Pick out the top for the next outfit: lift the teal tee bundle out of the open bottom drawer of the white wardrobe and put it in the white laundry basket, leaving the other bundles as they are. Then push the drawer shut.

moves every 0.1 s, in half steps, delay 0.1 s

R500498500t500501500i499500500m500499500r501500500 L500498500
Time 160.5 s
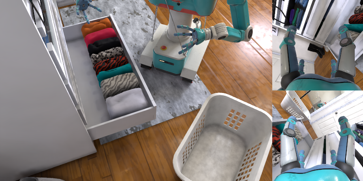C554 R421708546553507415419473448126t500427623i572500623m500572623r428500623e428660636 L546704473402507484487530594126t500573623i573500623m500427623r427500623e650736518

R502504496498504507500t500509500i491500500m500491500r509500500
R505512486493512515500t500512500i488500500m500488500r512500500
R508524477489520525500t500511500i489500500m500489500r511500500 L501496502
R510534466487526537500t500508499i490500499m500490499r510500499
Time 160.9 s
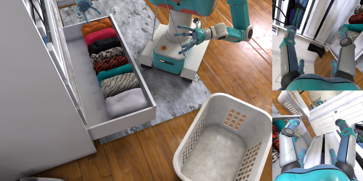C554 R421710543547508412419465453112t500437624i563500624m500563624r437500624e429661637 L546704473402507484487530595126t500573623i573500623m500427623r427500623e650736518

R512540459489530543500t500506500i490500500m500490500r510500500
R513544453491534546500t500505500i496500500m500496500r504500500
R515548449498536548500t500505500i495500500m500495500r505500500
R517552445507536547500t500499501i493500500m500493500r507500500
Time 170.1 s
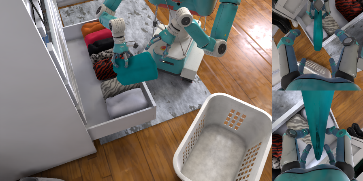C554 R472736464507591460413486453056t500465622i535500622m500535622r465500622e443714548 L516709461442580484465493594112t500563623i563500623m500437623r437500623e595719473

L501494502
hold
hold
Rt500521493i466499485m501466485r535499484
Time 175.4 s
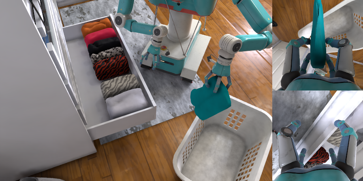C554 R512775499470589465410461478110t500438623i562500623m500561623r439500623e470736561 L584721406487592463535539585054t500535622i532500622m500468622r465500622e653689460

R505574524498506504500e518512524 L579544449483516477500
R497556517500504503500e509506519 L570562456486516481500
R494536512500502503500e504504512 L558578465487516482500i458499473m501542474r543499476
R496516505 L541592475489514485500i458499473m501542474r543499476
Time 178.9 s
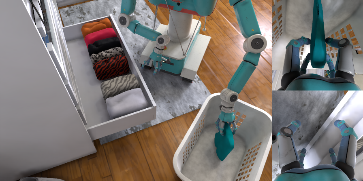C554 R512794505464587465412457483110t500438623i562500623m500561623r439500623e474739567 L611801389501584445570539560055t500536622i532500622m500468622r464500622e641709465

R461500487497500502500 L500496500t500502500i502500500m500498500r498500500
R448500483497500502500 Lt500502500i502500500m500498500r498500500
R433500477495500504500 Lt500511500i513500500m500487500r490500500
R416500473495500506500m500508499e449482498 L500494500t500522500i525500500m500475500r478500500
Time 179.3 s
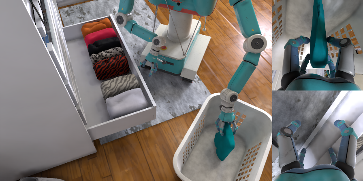C554 R505795502463586464412456484103t500438623i562500623m500555624r439500623e469737567 L611801389501584445570539560062t500540622i536500623m500464623r461500622e641709465

R405502468496500505500m500517498e445478496 L498494501t500533498i536500497m500464497r467500498
R405502468496502505500m500521497e447478499 L499484506t500519500i524500499m500476499r477500499
R406500470495502504500m500523497e453478500 L500472510503500500500t500507500i510500499m500490499r491500499
R410500472495500504500m500523496e456478500 L499452516t500497501i499500501m500501501r501500501
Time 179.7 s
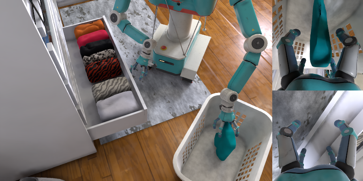C554 R488795496460583461414451485098t500438623i562500623m500550624r439500623e460734567 L610799390501584445570539560122t500569622i567500622m500433622r433500622e642708465

R410498472495500506500m500522495e460476500 L498434521r503500501
R410498472495502506500m500522494e463478497 L501422524502500499500
R410498472495502506500m500521494 L501414524
R410498472495500506500m500521494 L500406517
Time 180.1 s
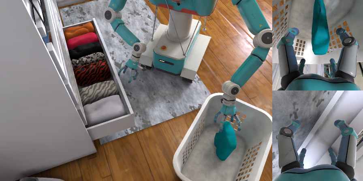C554 R470796490458580458415448487106t500438623i562500623m500558624r439500623e451729567 L610787394501584446570538561119t500566623i566500623m500434623r434500623e652700464

R407496471495500506500m500520494 L500398507498500501500
R407496471495502506500 L500406503
R409496470495502506500e475476489 L500420500498500501500
R410498472495500506500m500518494e477476485 L500442497
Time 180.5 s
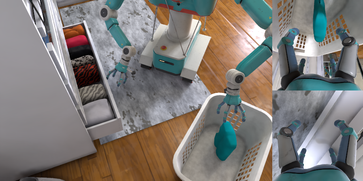C554 R452797484455577455417445489110t500438623i562500623m500562623r439500623e446725566 L610767396501584446570538560118t500566623i566500623m500434623r434500623e661687464

R410496472495500506500m500515494 L502462499
R410496472495500506500 L500480500
R410496472496502505500m500513495 L500490500
R418496476495502504500m500512496
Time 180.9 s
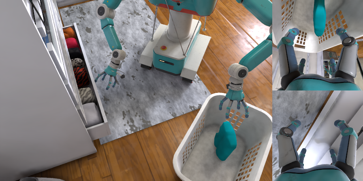C554 R435797477452574452420441491114t500438623i562500623m500565622r439500623e442721563 L611758396501584446570538560118t500566623i566500623m500434623r434500623e663681464

R427496479495500504500m500511496
R441496484498500504500m500509497
R453496487m500506498
R465496489498500501500m500504499
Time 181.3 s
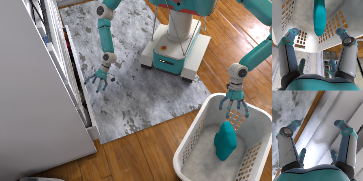C554 R420798472450571451421439492118t500438623i562500623m500570621r439500623e442719559 L610758396501584446570538560118t500566623i566500623m500434623r434500623e663681464

R471496491498500501500m500502500
R482496496m500501500
Rm500498501
Rm500493502
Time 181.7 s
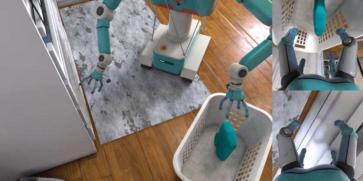C554 R414797470449570450422438493119t500438623i562500623m500571621r439500623e442718557 L611758396501584446570538560118t500566623i566500623m500434623r434500623e663681464

Rm500492502
Rt500495500i505500500m500498502r495500500
R513490508502500499500t500489500i511500500m500507501r489500500e488494507
R530480518504500495500e479490518
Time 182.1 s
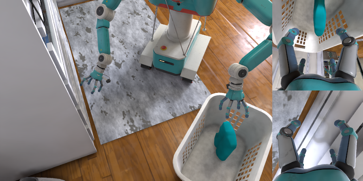C554 R414797471449570450421438493114t500437623i563500623m500565623r438500623e442718557 L611758396501584446570538560118t500566623i566500623m500434623r434500623e663681464

R544466527507500492500e472486530
R558460535510500490500e470486534
R567456540512500489500e470486534
R569454544512500489500e475486531
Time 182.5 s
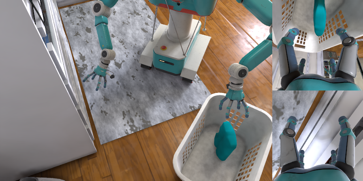C554 R423792476453575454418443490126t500427623i573500623m500573623r427500623e436715563 L611758396501584446570538560118t500566623i566500623m500434623r434500623e663681464

R566452539512500489500e481486521
R559458536510500490500e486488515
R544468527509500491500
R533476518505500494500
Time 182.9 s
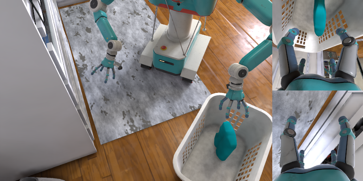C554 R437783485459582461414451485126t500427623i573500623m500573623r427500623e431712568 L610758396501584446570538560118t500566623i566500623m500434623r434500623e663681464

R517486510
hold
hold
hold
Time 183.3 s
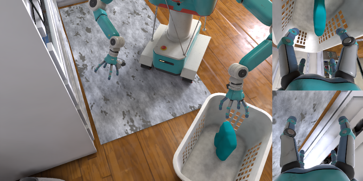C554 R441780488462585463413454484126t500427623i573500623m500573623r427500623e431712569 L611758396501584446570538560118t500566623i566500623m500434623r434500623e663681464

hold
hold
hold
hold
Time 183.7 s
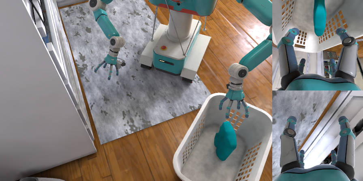C554 R441780488462585463413454484126t500427623i573500623m500573623r427500623e431712569 L610758396501584446570538560118t500566623i566500623m500434623r434500623e663681464

hold
hold
hold
hold
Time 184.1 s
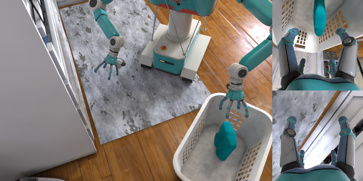C554 R441780487462585463413454484126t500427623i573500623m500573623r427500623e431712569 L610758396501584446570538560118t500566623i566500623m500434623r434500623e663681464

done
